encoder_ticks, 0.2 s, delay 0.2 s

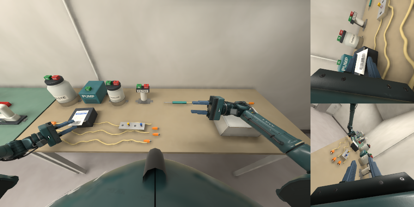R joints 26 53 -36 86 -32 68 -161, 460 -193 215, 9 100 -4, 41 0 91, 36. L joints 51 78 -106 70 -142 -56 -42, 445 469 88, 76 -59 -25, -34 -3 -94, 30. Torso joints 457. Base. Head 0 45. Camera 111 0 588, 71 0 -70, 0 -100 0
2345,2651,1644,3021,1679,2820,215,36,2630,2938,847,2847,427,1415,1575,30,457,0,0,2048,2047,2557

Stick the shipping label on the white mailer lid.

2345,2651,1644,3021,1679,2820,215,36,2633,2931,849,2839,425,1417,1581,0,457,0,0,2048,2046,2557
